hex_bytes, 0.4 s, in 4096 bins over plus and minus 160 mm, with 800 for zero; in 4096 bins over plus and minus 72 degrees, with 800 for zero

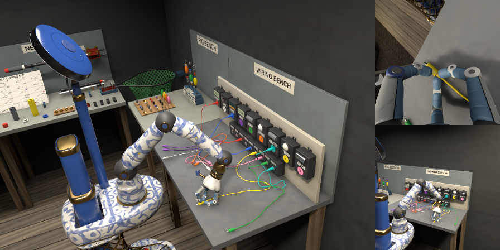R -35 1105 1192, -48 85 -22, 77 53 37, 11, tips 0 -19 132, 9 5 133, -10 5 133. Base. Camera 1930, -5 49 87, 99 10 0

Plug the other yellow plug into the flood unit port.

800800800800800800FFF8008397D97D97F07D582A7F47D6800800800
